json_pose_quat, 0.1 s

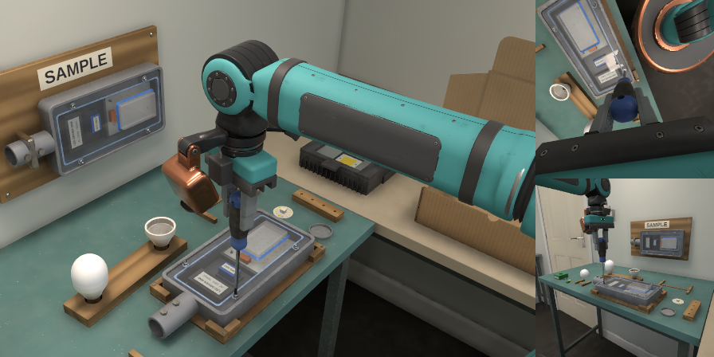R 360 137 216, 1 0 -100, -98 -18 -1, 31. Camera -263 468 751, 71 -43 -55, -49 -87 5
{"arm": {"position": [0.360, 0.137, 0.216], "rotation": [0.002, -0.767, 0.641, -0.002], "gripper": 0.031}}

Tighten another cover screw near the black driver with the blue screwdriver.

{"arm": {"position": [0.361, 0.137, 0.214], "rotation": [0.000, -0.931, 0.365, 0.000], "gripper": 0.022}}
